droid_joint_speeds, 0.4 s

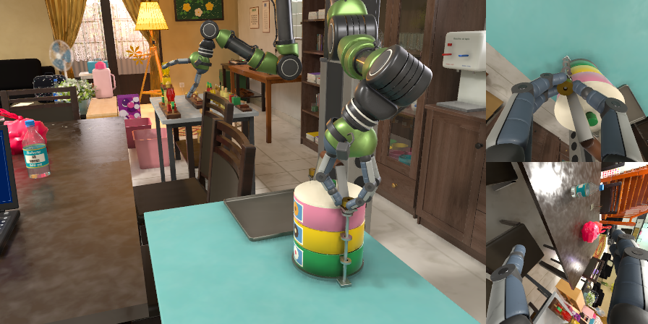R joints 12 -13 135 0 -109 0, 475 -304 1087, 79 -17 -59, 58 -12 80, 126, tips 0 -75 146, 12 74 147, -12 74 147. L joints 72 44 44 36 -105 68, 325 773 982, 0 0 -100, 72 -70 0, 11, tips 0 15 143, 12 -9 144, -12 -17 146. Torso joints 757. Base. Camera 696 1388 1288, -26 -91 -31, -96 28 -3

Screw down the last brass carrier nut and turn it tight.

[0.00, 0.00, 0.00, 0.00, 0.00, 0.00, 0.00, 0.000, 0.000, 0.000, 0.000, 0.000, 0.000, 0.000, 0.000, 0.000, 0.02, -0.11, 0.21, 0.08, 0.12, 0.34, 1.00, 0.000, 0.071, 0.037, 0.000, -0.038, 0.018, 0.000, -0.069, 0.033, 0.000, 0.000, 0.000, 0.000]
